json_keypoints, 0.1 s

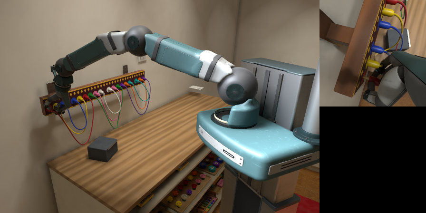R 608 -544 1100, 78 -13 -61, -62 -25 -74, 2, tips 18 34 106, 18 58 108, 7 45 63. Base. Camera 535 530 1506, -36 -86 -37, -92 39 0
{"arm": {"points": [514.2, -528.0, 1173.5, 614.6, -541.4, 1108.3, 600.8, -546.9, 1091.9], "thumb": [17.6, 34.1, 105.8], "index": [18.4, 57.6, 107.7], "middle": [6.6, 45.0, 63.4]}, "base": [0.0, 0.0, 0.000]}

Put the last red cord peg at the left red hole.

{"arm": {"points": [515.6, -531.2, 1174.6, 615.5, -544.7, 1108.6, 603.0, -549.7, 1093.8], "thumb": [21.8, 59.8, 88.8], "index": [24.2, 34.2, 90.0], "middle": [6.6, 45.0, 62.4]}}
